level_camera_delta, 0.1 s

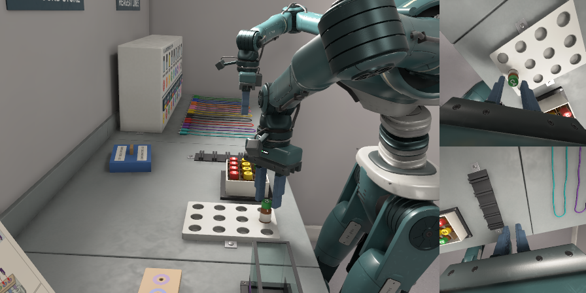R 92 288 1207, 1 100 0, 2 0 100, 13. L 119 362 744, 0 100 0, -70 0 72, 34. Base. Camera 426, 2 32 95, 100 -5 0

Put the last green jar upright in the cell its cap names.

R500500500 L500502500501500499500
